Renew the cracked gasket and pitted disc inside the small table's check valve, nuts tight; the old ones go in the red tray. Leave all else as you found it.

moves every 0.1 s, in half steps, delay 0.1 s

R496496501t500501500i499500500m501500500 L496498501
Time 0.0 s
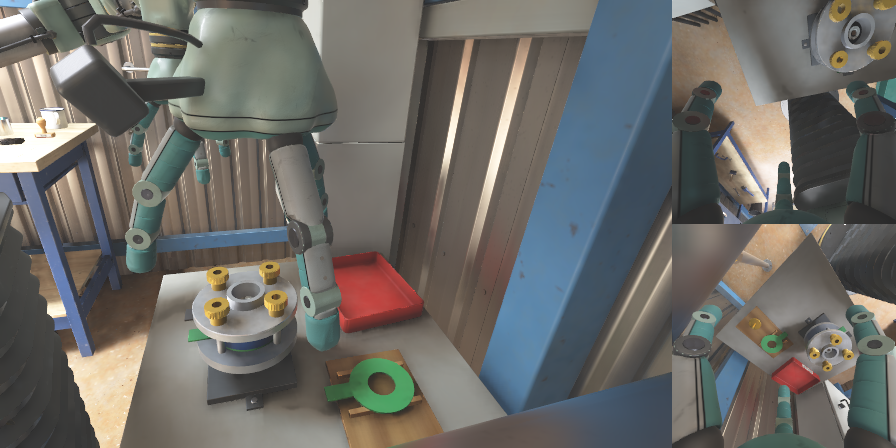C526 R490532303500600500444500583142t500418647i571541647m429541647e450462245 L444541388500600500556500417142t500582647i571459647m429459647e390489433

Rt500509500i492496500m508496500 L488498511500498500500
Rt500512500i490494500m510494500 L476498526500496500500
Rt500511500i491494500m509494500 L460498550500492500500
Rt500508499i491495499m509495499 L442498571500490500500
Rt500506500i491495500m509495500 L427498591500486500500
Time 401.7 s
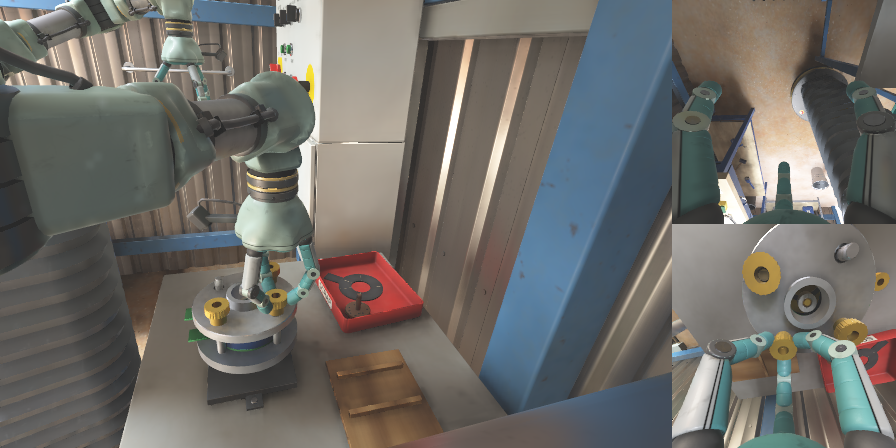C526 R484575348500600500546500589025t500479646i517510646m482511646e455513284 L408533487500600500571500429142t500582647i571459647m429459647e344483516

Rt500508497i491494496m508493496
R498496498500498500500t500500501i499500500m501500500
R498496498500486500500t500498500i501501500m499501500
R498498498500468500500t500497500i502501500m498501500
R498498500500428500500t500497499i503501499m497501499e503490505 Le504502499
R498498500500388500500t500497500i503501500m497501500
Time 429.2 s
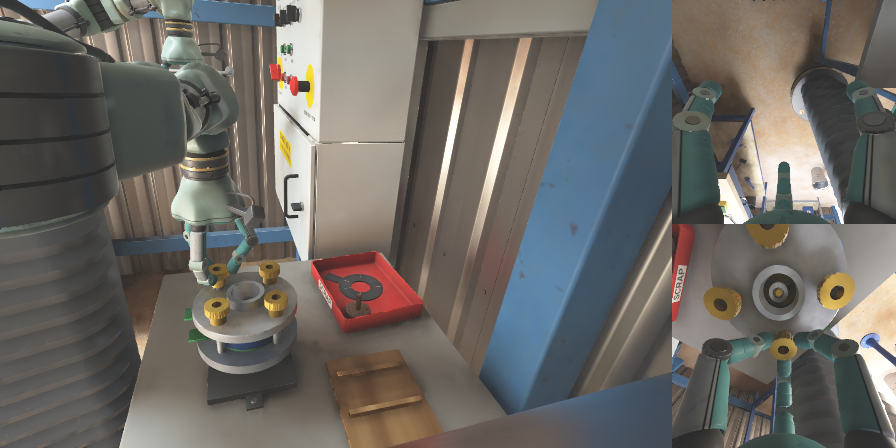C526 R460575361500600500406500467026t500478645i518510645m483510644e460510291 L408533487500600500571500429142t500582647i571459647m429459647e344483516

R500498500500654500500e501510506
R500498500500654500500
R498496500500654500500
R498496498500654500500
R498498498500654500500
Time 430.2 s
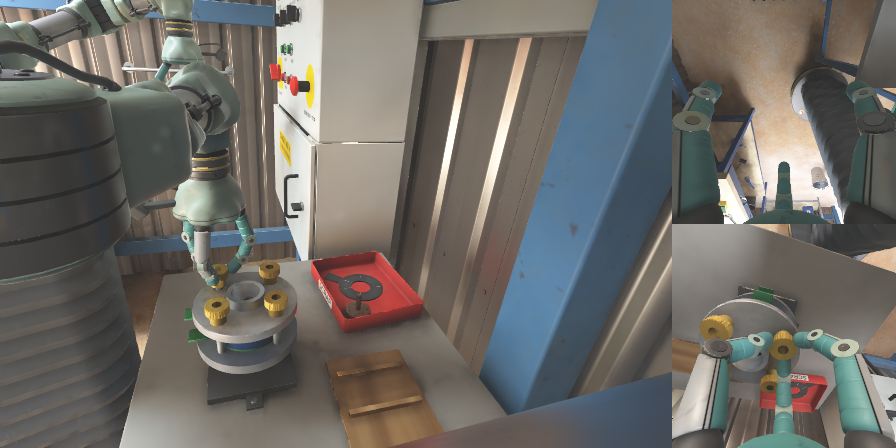C526 R460575362500600500502500600026t500478645i518510645m482510645e460514291 L408533487500600500571500429142t500582647i571459647m429459647e344483517

Ri485490492m513491494
hold
R496498499t500506498i492495496m507495497
Rt500499500i500499500m500500499
Rt500498500i502501500m499500499
Rt500497500i503501500m498501500
R498498498t500497500i503501500m498501500
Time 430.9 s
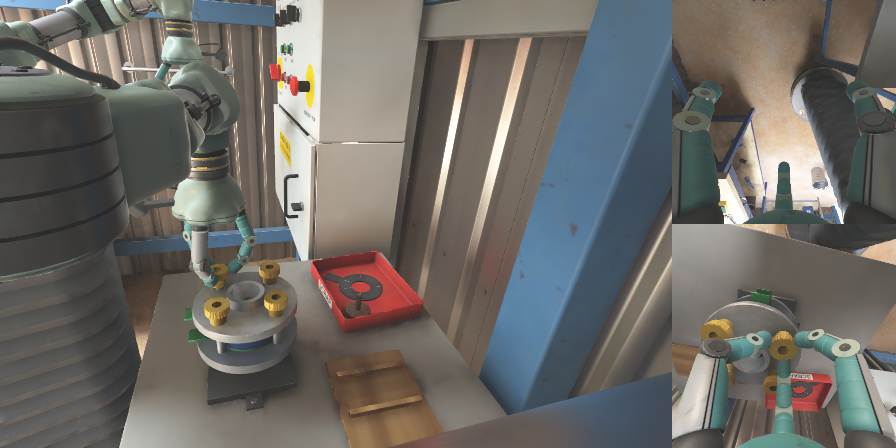C526 R460575361500600500505500600030t500476645i519511645m480511645e460514291 L408533487500600500571500429142t500582647i571459647m429459647e344483517

Rm498501500
Rt500499500
hold
Rt500499501i503502501m497502501
Rt500498501i504503501m496502501
R498498500500492500500t500497501m496502501
R498498500500480500500
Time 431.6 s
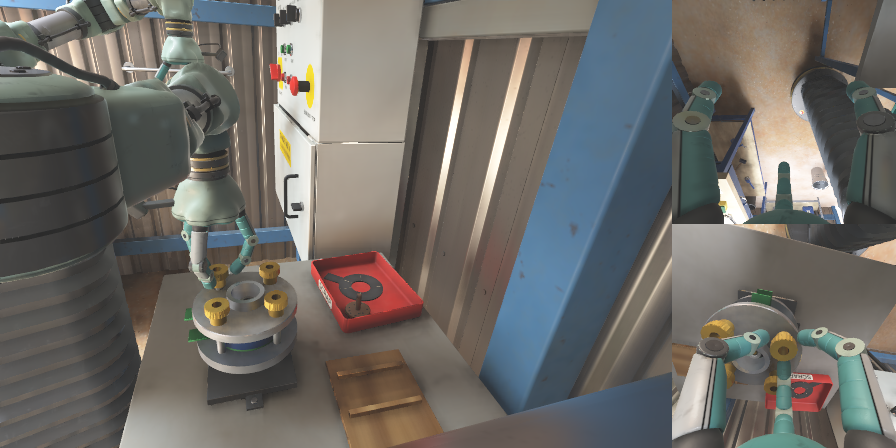C526 R460575361500600500505500600039t500472646i524513646m476513646e460514291 L408533487500600500571500429142t500582647i571459647m429459647e344483517

R498496500500448500500
R498496500500406500500
R498496498500372500500
R498498498500352500500
R498498498500342500500
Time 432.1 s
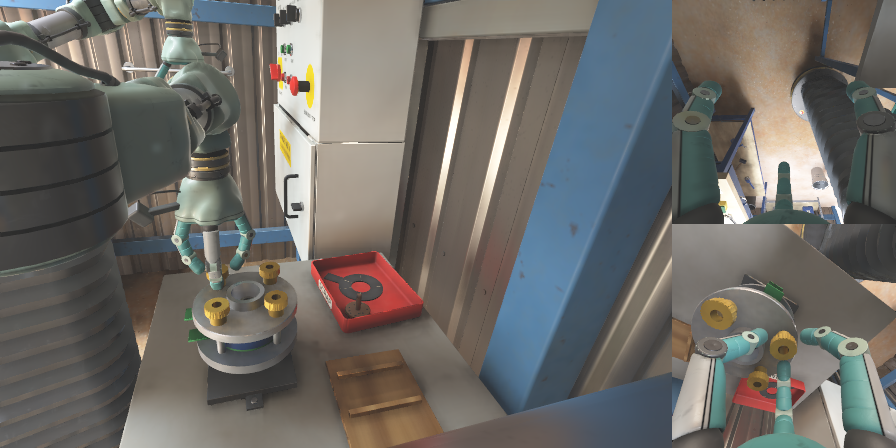C526 R460575361500600500463500593043t500470646i526515646m474515646e460513291 L408533487500600500571500429142t500582647i571459647m429459647e344483517

R498496500502338500500t500499500e501482504
R496496501502338500500
R496496501500338500500
R496498501500338498500
R498498498500338498500
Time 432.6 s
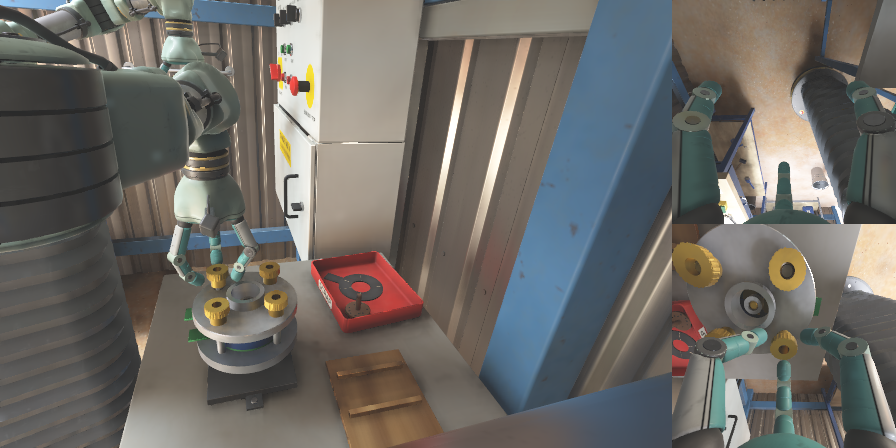C526 R460575361500600500400500509044t500469646i526515646m474515646e460510291 L408533487500600500571500429142t500582647i571459647m429459647e344483517

R498498500500338500500e502482502
R498498498500338500500
R498496500500338500500
R498496500500338500500
R498496500500338500500e503480503
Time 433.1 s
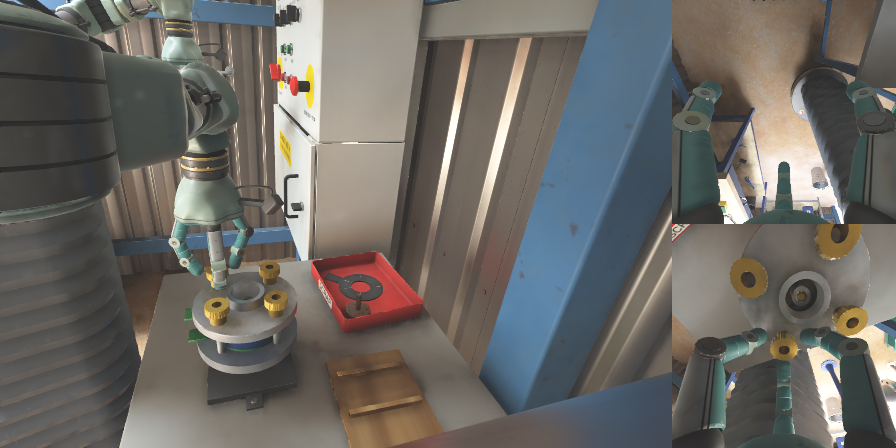C526 R460575361500600500449500414044t500469646i526515646m474515646e460507291 L408533487500600500571500429142t500582647i571459647m429459647e344483517

R498496498500338500500
R498496498500338500500
R498498498500338500500
R498498500500338500500
R498498500500338500500e501480506
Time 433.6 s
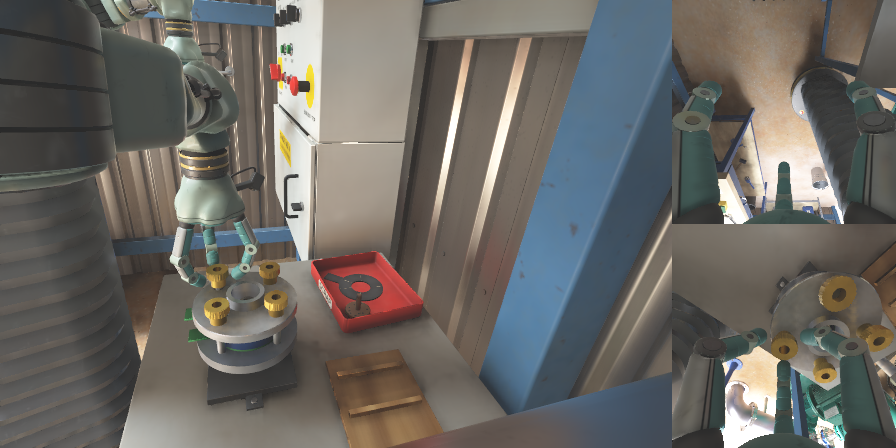C526 R460574361500600500555500417044t500469646i526515646m474515646e460504292 L408533487500600500571500429142t500582647i571459647m429459647e344483517

R498496500500338500500
R498496500500338500500
R498496498500338500500
R498498498500338500500
R498498498500364500500
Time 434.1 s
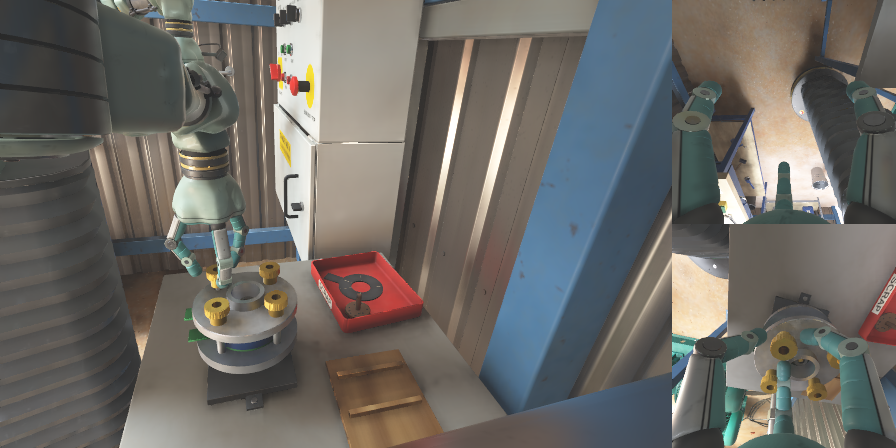C526 R460574361500600500599500513044t500469646i526515646m474515646e460501292 L408533487500600500571500429142t500582647i571459647m429459647e344483517

R498498500500412500500
hold
hold
hold
hold
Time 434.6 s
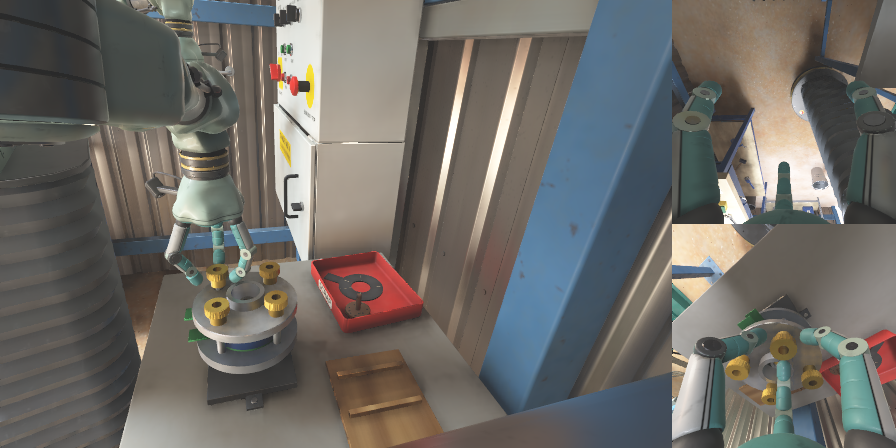C526 R460575361500600500574500568044t500469646i526515646m474515646e460499293 L408533487500600500571500429142t500582647i571459647m429459647e344483517

Rt500503500i498499500m503499500
Rt500511500i491495500m509495500
Rt500511500m509495500
Rt500502499i498499499m503499499
Rt500505498i492496497m508495497
Rt500511495i486492493m514491493
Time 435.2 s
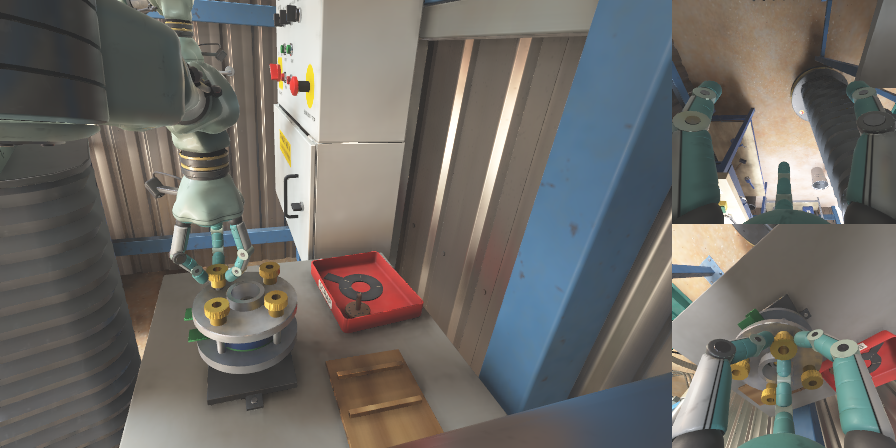C526 R460574361500600500574500568030t500477646i520511646m480512646e460499293 L408533487500600500571500429142t500582647i571459647m429459647e344483517

Rt500512495i485491493m515491492
R496496499m514492493
R496496499500504500500t500508497i490494496m511494495
R496496499500514500500e501494506
R496496499500532500500i490494495
R496496501500572500500
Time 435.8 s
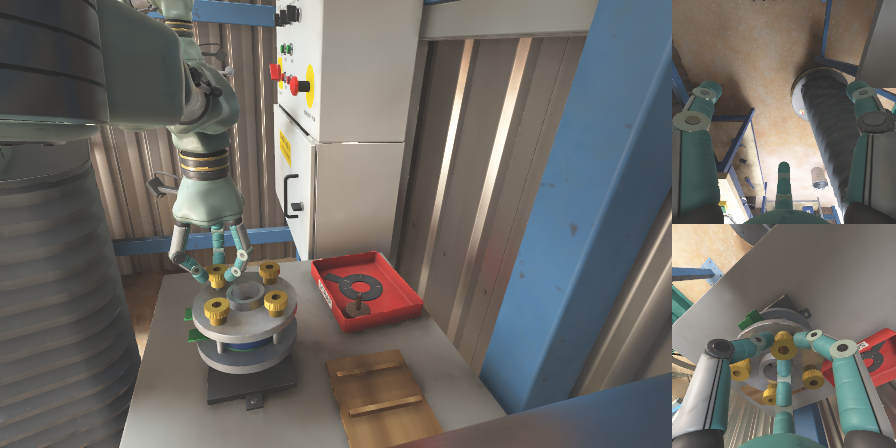C526 R460575361500600500576500565026t500479646i518510646m482511646e460499293 L408533487500600500571500429142t500582647i571459647m429459647e344483517

R496496501500612500500
R496496501500642500500t500508496i488494494m512492494
R496496501500654500500t500510495i486493493m514491492
R496496501500660500500t500511495i485492492m516490491e503510503
R496496501500662500500t500512495i484491491m516489491
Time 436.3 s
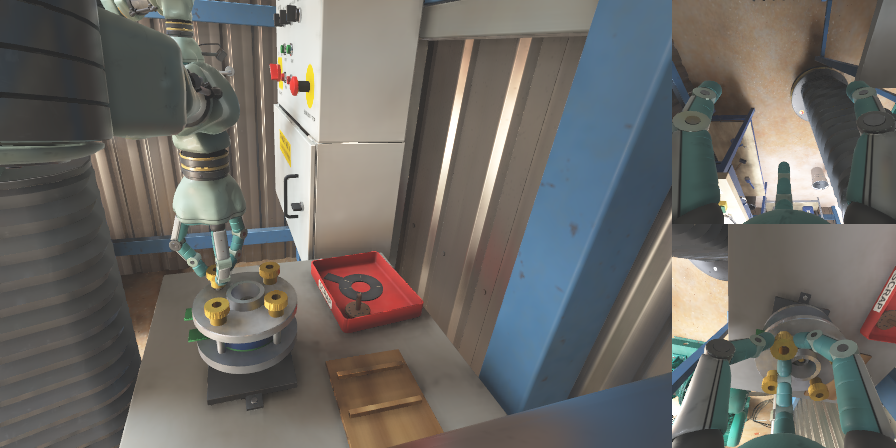C526 R460575361500600500599500489026t500479645i518510645m482511646e460502292 L408533487500600500571500429142t500582647i571459647m429459647e344483517

R496496501500662500500
R496496501500662500500
R496496501500662500500
R496496501500662500500
R496496501500664500500
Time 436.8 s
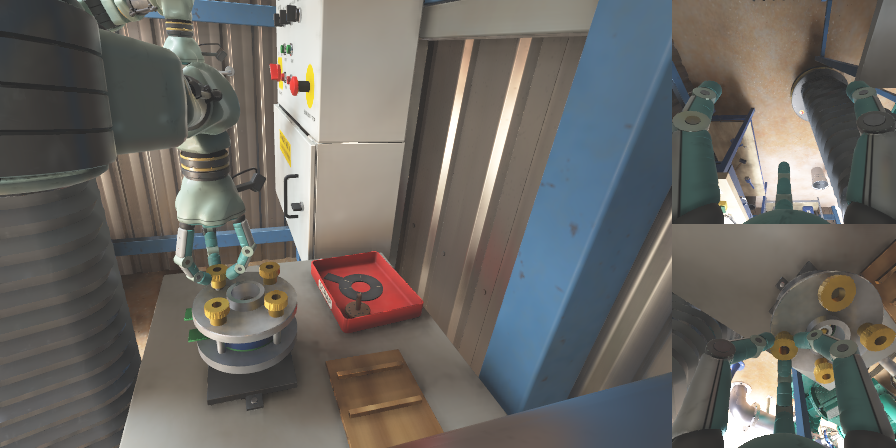C526 R460575361500600500533500406025t500479645i518510645m482511646e460504292 L408533487500600500571500429142t500582647i571459647m429459647e344484517

R496496501500664500500e502512502
R496496501500662500500
R496496501500662500500
R498496500500662500500
R498496500500662500500i483492491
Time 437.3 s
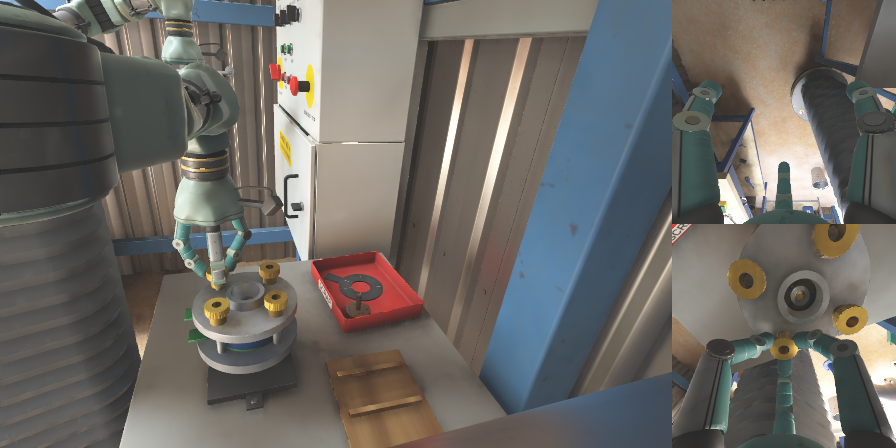C526 R460575361500600500429500429025t500479646i518510645m483511645e460508291 L408533487500600500571500429142t500582647i571459647m429459647e344483517

R498496500500662500500e503514503
R498496500500662500500
R498496500500664500500
R498496500500664500500
R498496500500664500500t500510495i485494492m513490492e505514503
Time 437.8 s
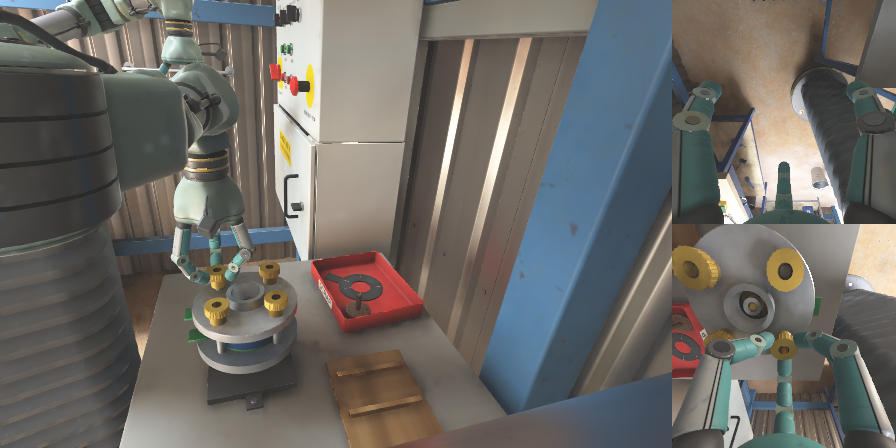C526 R460575361500600500406500533025t500479646i518510645m482511646e460511291 L408533487500600500571500429142t500582647i571459647m429459647e344483517

R498496500500662500500t500512494i483493491m515489491
R498496500500662500500
R498496500500654500500t500512495
R498496500500612500500
R498496500500564500500
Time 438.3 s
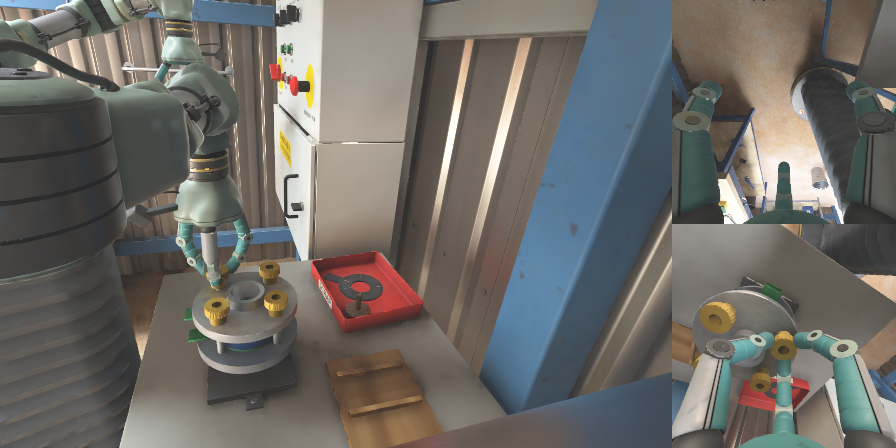C526 R460575361500600500487500599025t500479645i517510645m482510646e460514291 L408533487500600500571500429142t500582647i571459647m429459647e344483517

Rt500508497i489495495m510493495
hold
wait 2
Rt500504499i494498498m505496498
R498496498500498500500t500501500i499500500m501500500
R498496498500486500500t500499500i501501500m499501500e503492503
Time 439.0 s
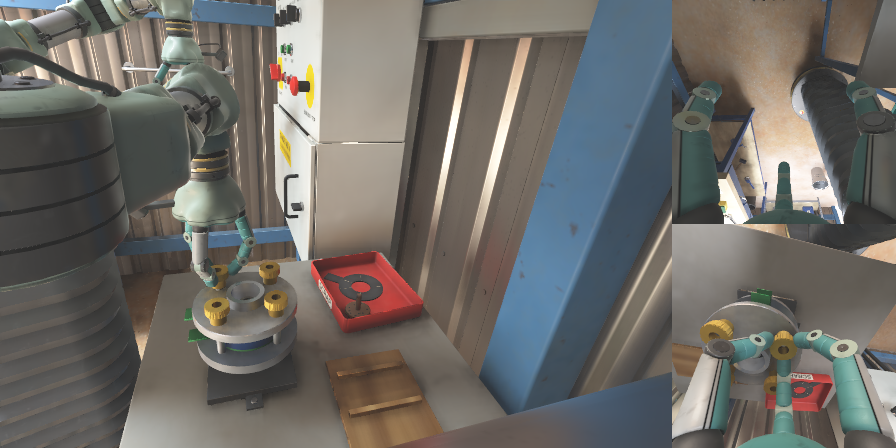C526 R460575361500600500505500600026t500478646i518510645m482510646e460515291 L408533487500600500571500429142t500582647i571459647m429459647e344483517

R498496498500468500500t500497500i502501500m498501500
R498496500500428500500i502501499m498501499
R496498501500388500500
R496498501500358500500
R496498499500344500500i501500500m498501500
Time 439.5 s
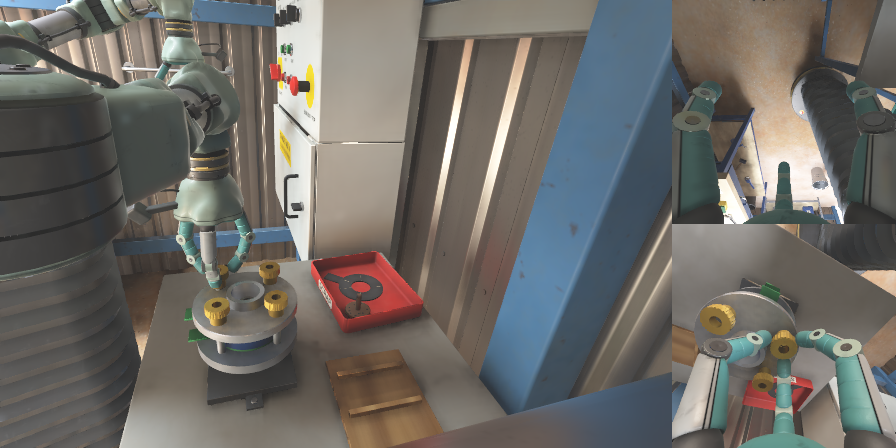C526 R460575361500600500473500596032t500475646i520512645m479512646e460514291 L408533487500600500571500429142t500582647i571459647m429459647e344483517

R498498498500340500500t500499500i502501501m498501501e501482504
R498496500500338500500t500498500i502501501m498501501
R498496500500338500500i502501501
R498498500500338500500i502501501
R498498498500338500500m499501500
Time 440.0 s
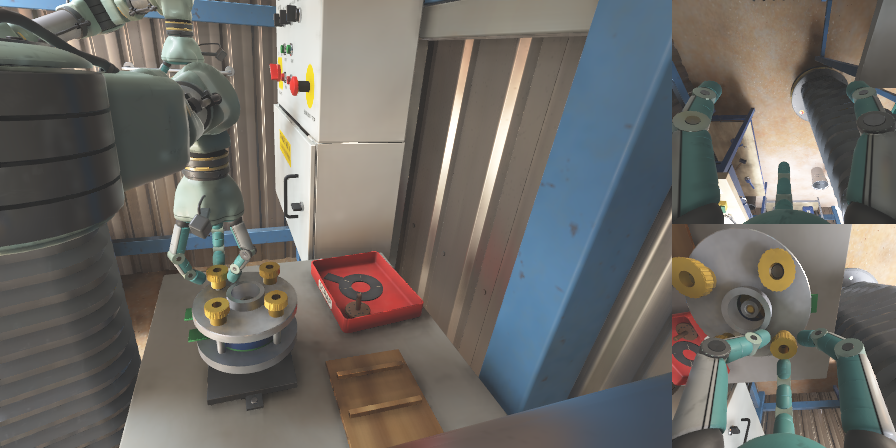C526 R460575361500600500402500520036t500473646i522513646m477513646e460511291 L408533487500600500571500429142t500582647i571459647m429459647e344483517

R498498498500338500500e501480506
R498496500502338500500
R498498500502338500500
R498496500502338500500
R498496498500338500500
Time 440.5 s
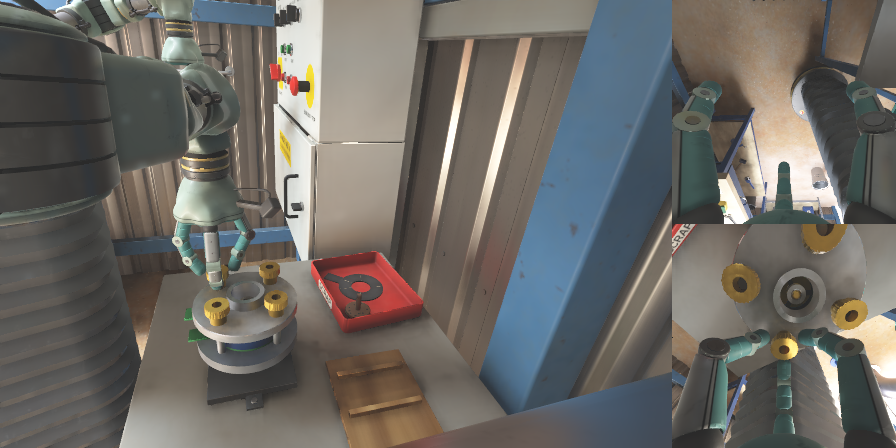C526 R460575361500600500439500421038t500473646i524514647m476514646e460508291 L408533487500600500571500429142t500582647i571459647m429459647e344484516

R496498499500338500500e503482505
R498498500500338500500
R498498500500338500500
R498498500500338500500
R498496498502338500500e500480508
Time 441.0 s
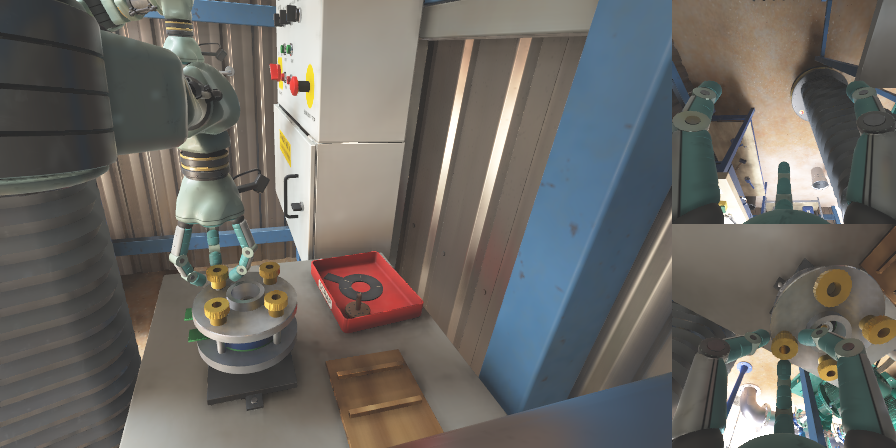C526 R460575361500600500545500411038t500473646i524514647m476514646e460504292 L408533487500600500571500429142t500582647i571459647m429459647e344483517

R498496498502338500500
R498496498502338500500
R498498498500338500500
R498498500500338500500
R498498500500346500500
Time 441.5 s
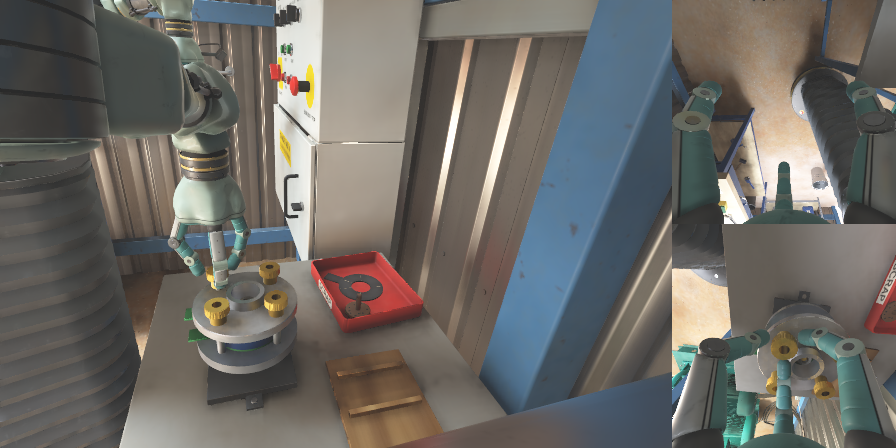C526 R460575361500600500600500502038t500473646i524514647m476514646e460501292 L408533487500600500571500429142t500582647i571459647m429459647e344483517

R498498500500388500500
R498498500500436500500
hold
hold
R498496498
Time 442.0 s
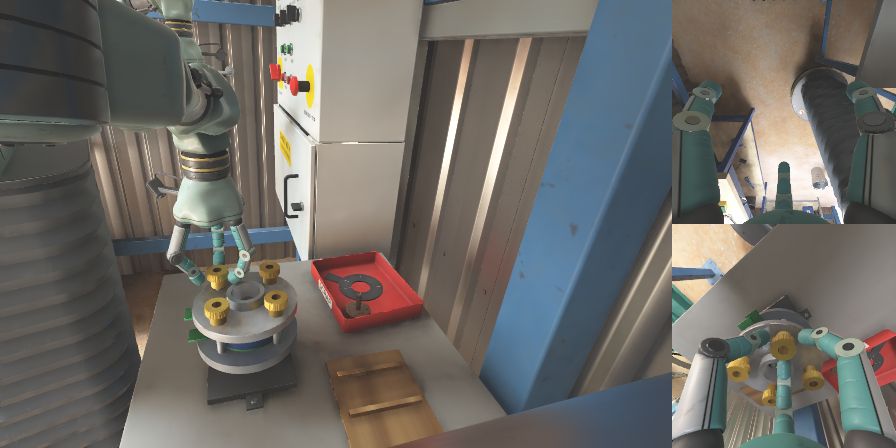C526 R460575361499600500574500567038t500473646i524514647m476514646e460499293 L408533487500600500571500429142t500582647i571459647m429459647e344483517

hold
hold
Rt500504500i496498500m504498500
R496498501500504498500
R498498500500514498500t500504500i496497500m504498500e503494505
R498498500500532500500t500504500i496497500m504498500
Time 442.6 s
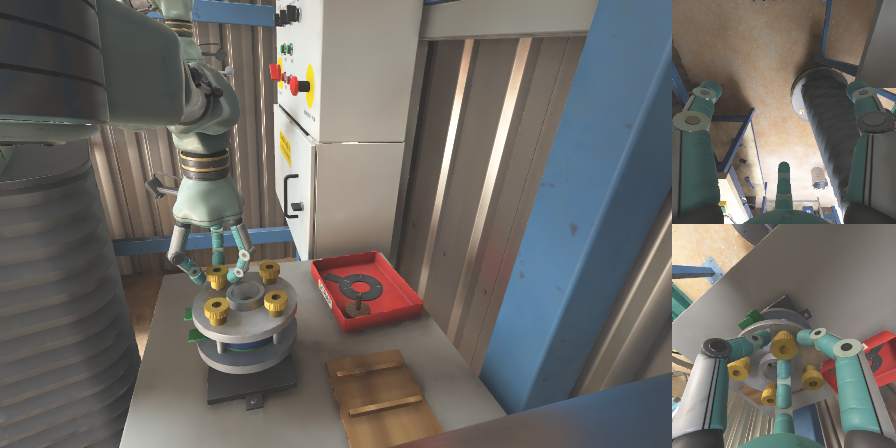C526 R460575361500600500574500567033t500476646i521512647m478513646e460499293 L408533487500600500571500429142t500582647i571459647m429459647e344483517

R498496500500572500500t500504500i496498500m504497500
R498498498500612500500t500502499i496499498m503498498
R498498498500642500500t500507497i489495495m510493495
R496498499500654500500t500513494i483491491m516489491
R496498499500660500500t500514493i481490489m517488490e502514500
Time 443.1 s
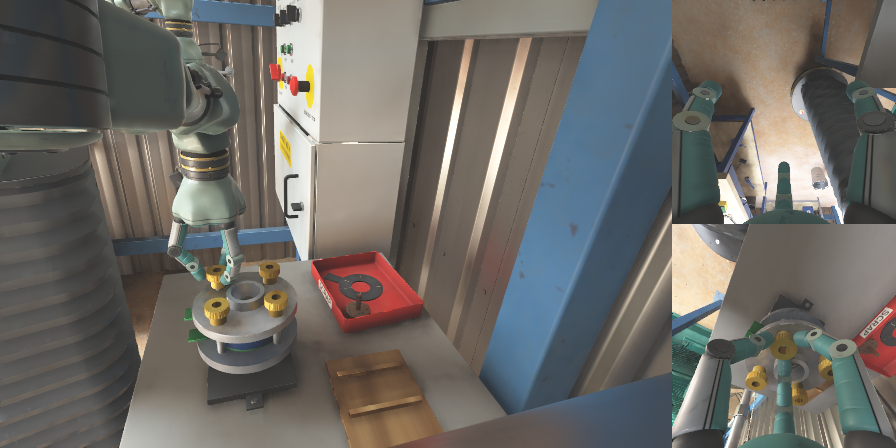C526 R460575361500600500598500521027t500478646i519510646m482512646e460501293 L408533487500600500571500429142t500582647i571459647m429459647e344483517

R496496501500662500500t500513494i482491490
R496496501500662500500
R496496499500662500500
R496496499500662500500
R496496501500662500500e502512502
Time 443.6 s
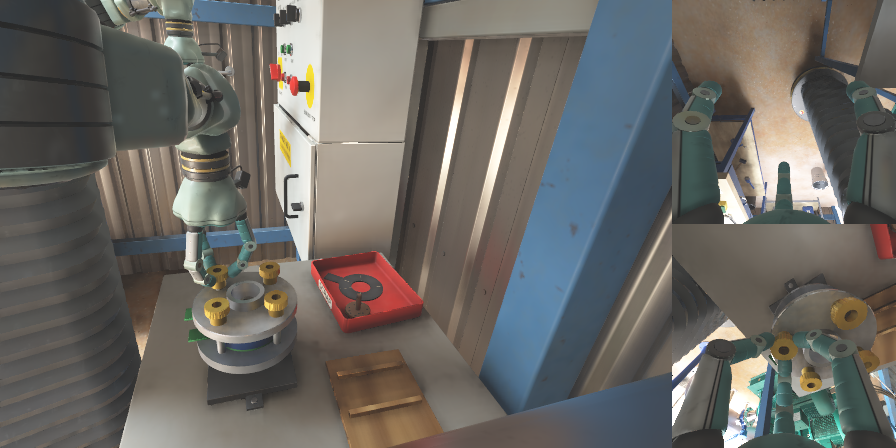C526 R460575361500600500562500422025t500479646i518510646m482511646e460504292 L408533487500600500571500429142t500582647i571459647m429459647e344483517

R496496501500662500500
R496496501500662500500
R496496501498662500500
R496496501498662500500
R496496501498664500500e504510507
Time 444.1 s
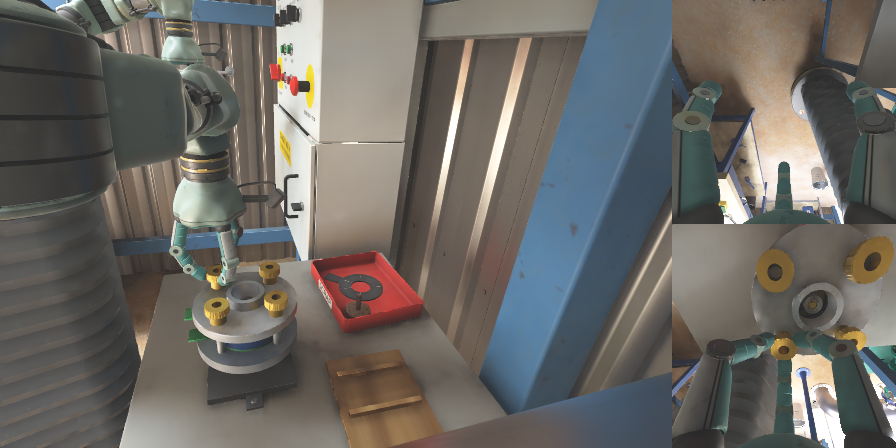C526 R460575361500600500457500410025t500479646i518509646m483511646e460507291 L408533487500600500571500429142t500582647i571459647m429459647e344483517

R496496501500664500500
R496496501500662498500
R496496501500662500500
R496496501500662500500i481492490m515488491
R498496500500662500500
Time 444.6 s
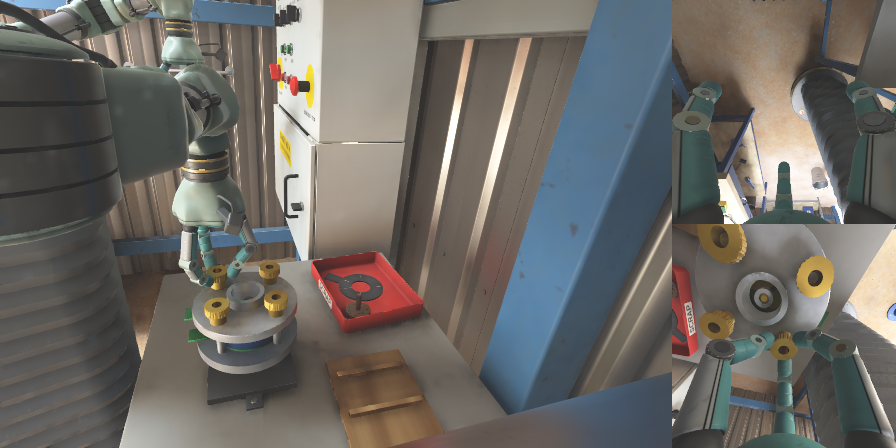C526 R460575361500600500400500500025t500479646i518509646m482511646e460510291 L408533487500600500571500429142t500582647i571459647m429459647e344484516

R498496500500662500500e503512503
R498496500500662500500
R498496500500664500500
R498496500500656500500
R498496500500614500500
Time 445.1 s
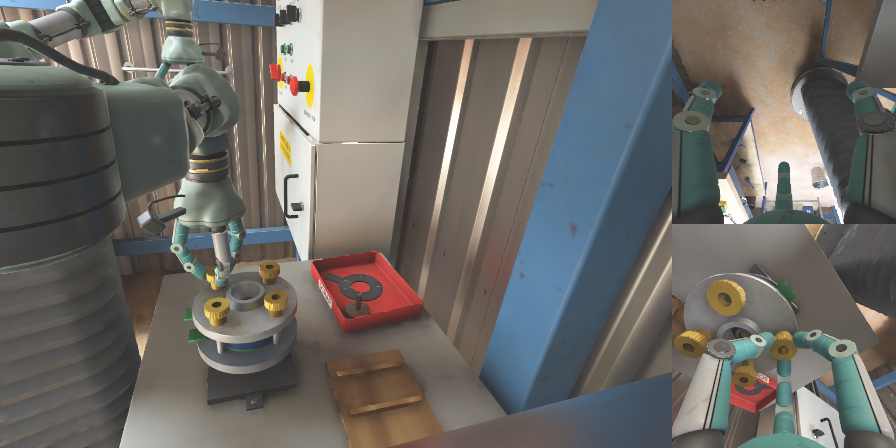C526 R460575361500600500457500590025t500479646i518510646m482511646e460513291 L408533487500600500571500429142t500582647i571459647m429459647e344483517

hold
hold
hold
hold
hold
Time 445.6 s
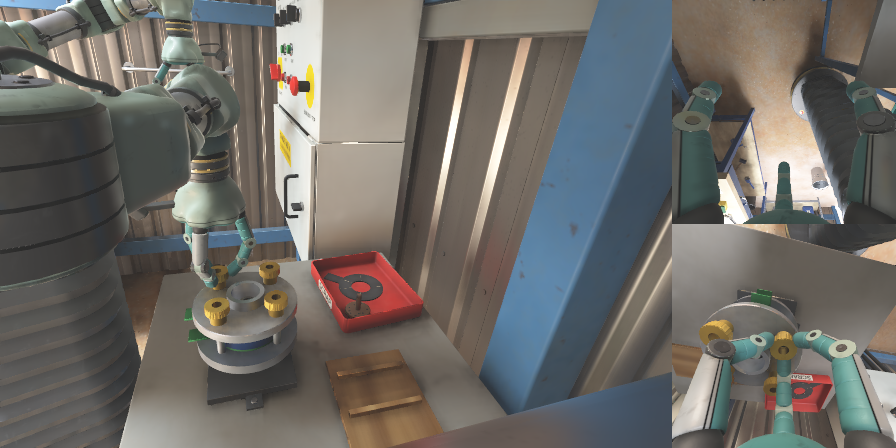C526 R460575361500600500505500600025t500479646i517510646m482510646e460515291 L408533487500600500571500429142t500582647i571459647m429459647e344483517

Rt500507497i491496496m508494496
R498496500500498500500t500501500i499500500m501500500
R498496500500486500500t500498500i501501500m499501500
R498496500500468500500t500497500i502501500m498501500
R498496500500428500500t500497500i503502500m497501500
R498496500500388500500t500498500e503484503 Le504500499
R498498498500358500500
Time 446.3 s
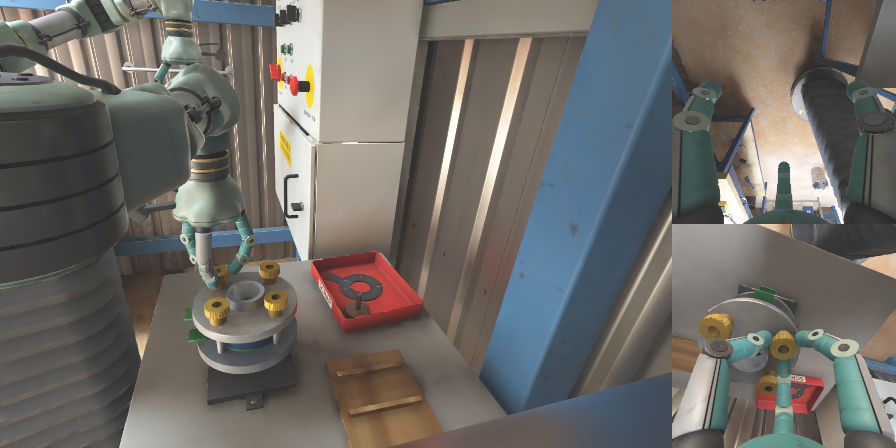C526 R460575361500600500489500599031t500476646i520512646m479512646e460515291 L408533487500600500571500429142t500582647i571459647m429459647e344483517

R496498499500344500500t500499500i502501500m499501500
R496498499500340500500t500498500i502501500m499501500
R496496501500338500500m499501500
R498496500500338500500m499501500e503480503
R498498500502338500500
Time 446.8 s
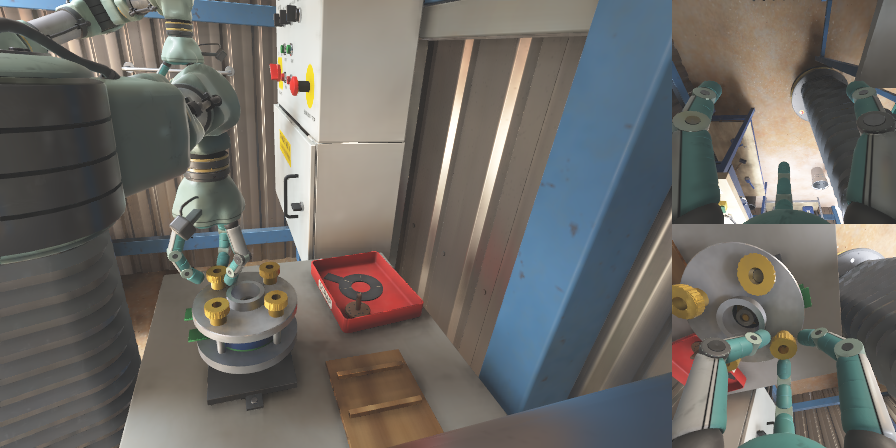C526 R460575361500600500409500542037t500473646i523513647m477513646e460512291 L408533487500600500571500429142t500582647i571459647m429459647e344483517

R498498498502338500500
R498498498500338500500
R498498498500338498500
R498496500500338500500e504480507
R498496500500338500500
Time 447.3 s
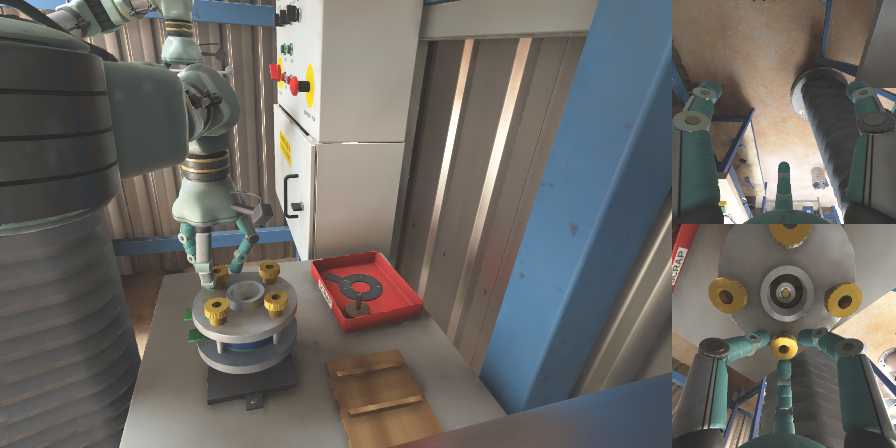C526 R460575361500600500423500436038t500473646i523513647m477514646e460509291 L408533487500600500571500429142t500582647i571459647m429459647e344483517

R498496500500338500500
R498498500500338500500
R496498499502338500500
R498498498500338500500e501482506
R498498498500338500500
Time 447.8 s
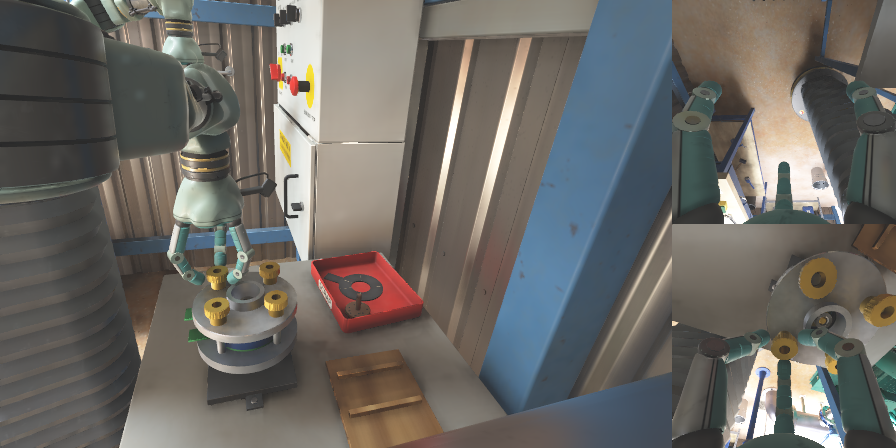C526 R460575361500600500525500403038t500473646i523513647m477514646e460505292 L408533487500600500571500429142t500582647i571459647m429459647e344483517

R498496500500338500500
R498496500500338500500
R498496500500338500500e502480508
R498498498500338500500
R498498498500338500500
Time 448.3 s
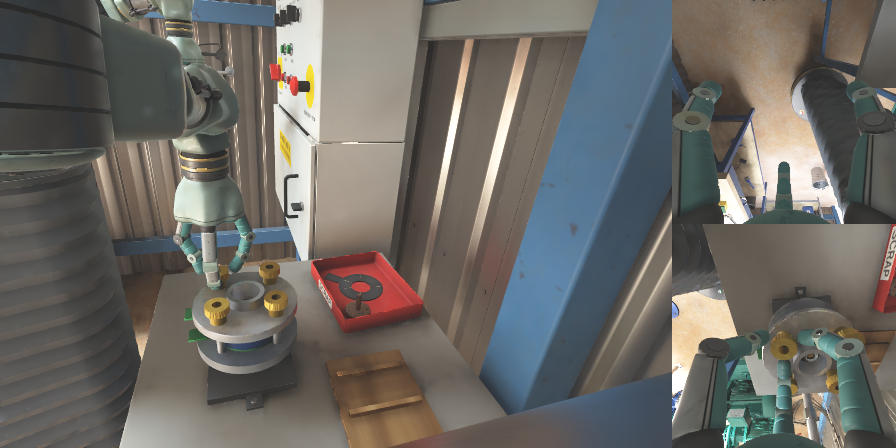C526 R460575361500600500598500480038t500473646i523513647m477514646e460502292 L408533487500600500571500429142t500582647i571459647m429459647e344483517

R498498500500346500500
R498498500500388500500
R498498500500436500500
hold
hold
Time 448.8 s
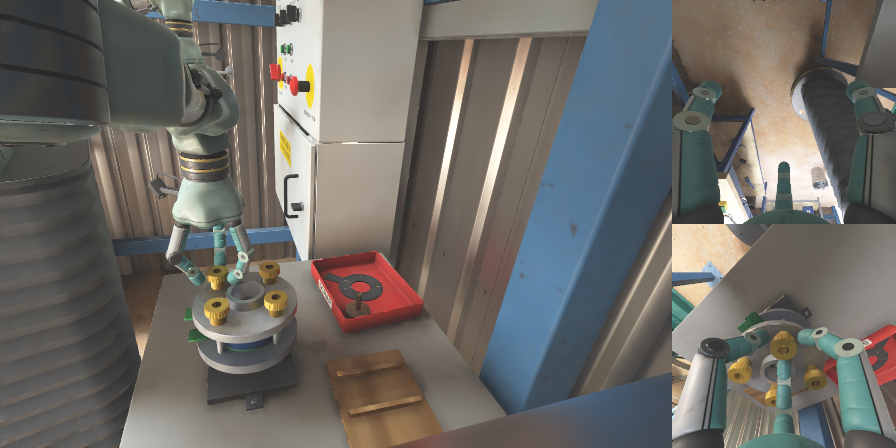C526 R460575361500600500576500565038t500473646i523513647m477514646e460499293 L408533487500600500571500429142t500582647i571459647m429459647e344483517

hold
hold
R496496499500502500500t500504500i496498500m504498500
R496496499500506500500
R498496498500514500500t500504500i496498500
R498498500500530500500t500504500i496498500m504498500
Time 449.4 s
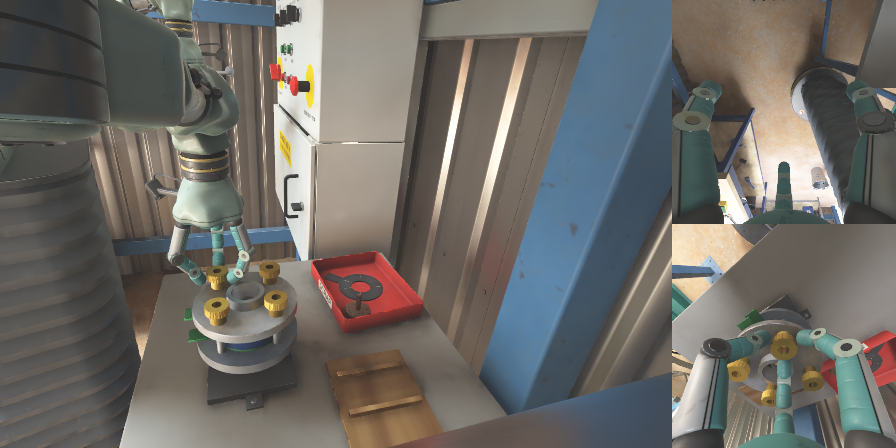C526 R460575361500600500574500567033t500476646i521512647m479513646e460499293 L408533487500600500571500429142t500582647i571459647m429459647e344483517

R498498500500570500500t500504500i496498500m499500500e503500503
R498498500500612500500t500501500i497498499m502498499
R498498498500642500500t500507497i490494495m510493495
R498498498500656500500t500510495i486493492m514491493
R498498498500660500500i487494493m512492494
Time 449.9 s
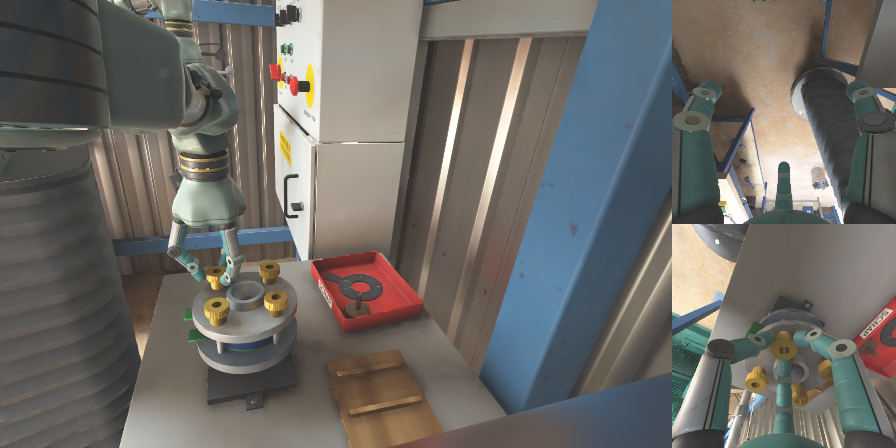C526 R460575361500600500598500521028t500478646i519510647m481512646e460500293 L408533487500600500571500429142t500582647i571459647m429459647e344483517

R498496498500662500500i486494493m512492494
R496496499500662500500t500511495i484493492m514491493e502512502
R496496499500662500500t500512495i483492491m516490492
R496496499500662500500t500513494i482491490m516489491
R496496499500662500500
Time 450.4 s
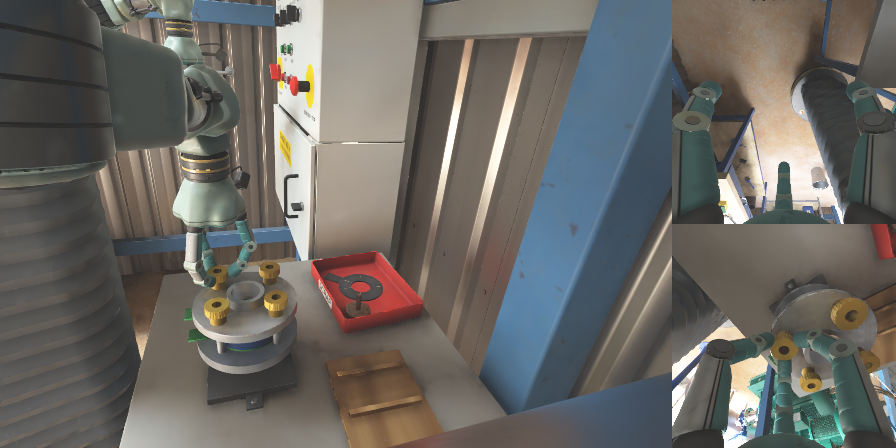C526 R460575361500600500562500422026t500479646i518509646m482511646e460504292 L408533487500600500571500429142t500582647i571459647m429459647e344483517

R496496501500662500500
R496496501500662500500
R496496501500662500500e503512503
R496496501500662500500
R496496501498662500500
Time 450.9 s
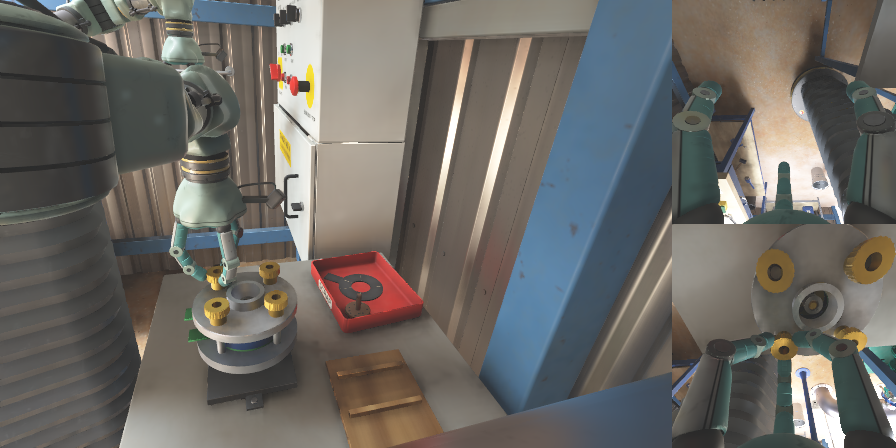C526 R460575361500600500457500410025t500479646i518509646m482511646e460508291 L408533487500600500571500429142t500582647i571459647m429459647e344483517

R496496501498664500500i481492490m515489492
R496496501500664500500
R496496501500662500500e502512502
R496496501500662500500
R496496501500662500500
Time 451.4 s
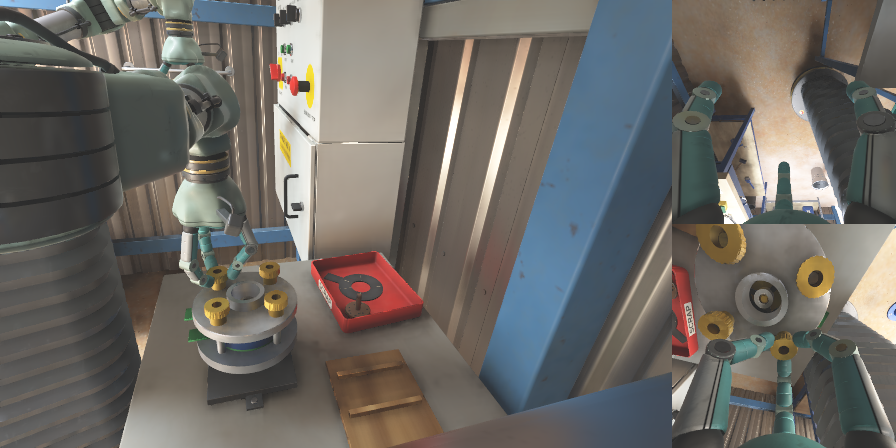C526 R460575361500600500400500500025t500479646i518509646m482511646e460511291 L408533487500600500571500429142t500582647i571459647m429459647e344483517

R496496501500662500500
R496496501500662500500
R498496500500662500500e503512505
R498496500500654500500
R498496500500614500500
